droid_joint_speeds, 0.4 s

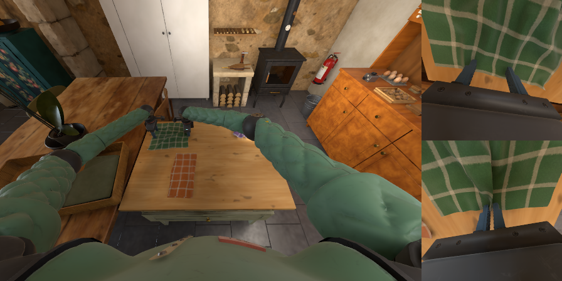R joints 66 -1 -94 49 73 -71 -42, 878 169 794, 0 0 -100, 99 10 0, 9. L joints 49 40 -61 67 61 -78 -66, 883 419 798, 0 0 -100, -100 -3 0, 64. Torso joints 855. Base. Head 0 50. Camera 145 6 1609, 64 0 -77, 0 -100 0

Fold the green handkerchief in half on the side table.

[0.00, 0.00, 0.00, 0.00, 0.00, 0.00, 0.00, 0.94, 0.00, -0.01, 0.00, -0.01, 0.00, 0.01, 0.00, 0.41, 0.000, 0.000, 0.000, 0.000, 0.00, 0.00]
